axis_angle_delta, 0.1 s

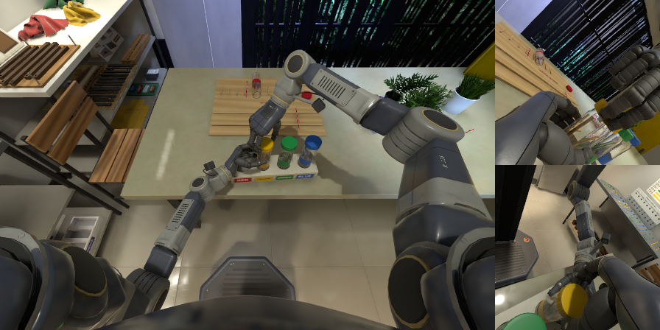R 494 -56 185, 0 0 -100, -61 79 0, 48, tips 15 11 124, 24 74 125, 6 75 125, -10 40 66, -21 39 59. L 496 -53 121, 7 -100 0, -100 -6 -3, 41, tips 15 -18 124, 21 -74 125, 4 -74 126, -12 -74 122, -27 -69 109. Base. Head 0 57. Camera 103 0 669, 54 0 -84, 0 -100 0

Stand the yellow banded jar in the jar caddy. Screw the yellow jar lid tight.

right position: 0.0 -0.1 0.0; rotation: 0.00 0.01 -1.00 21.9; gripper: 3.3; thumb: 0.1 0.9 -0.1; index: -0.1 -0.2 0.0; middle: 0.0 -0.3 0.0; ring: 0.0 -0.1 -0.1; little: 0.0 0.0 -0.1
left position: 0.0 0.0 -0.2; rotation: 0.93 -0.28 0.24 0.3; gripper: 2.6; thumb: -0.3 -3.8 -1.3; index: 0.0 2.1 -0.5; middle: 0.1 1.1 -0.3; ring: 0.0 0.6 -0.1; little: 0.0 0.1 0.0
base: 0.0 0.0 0.0
head: 0.0 -0.1
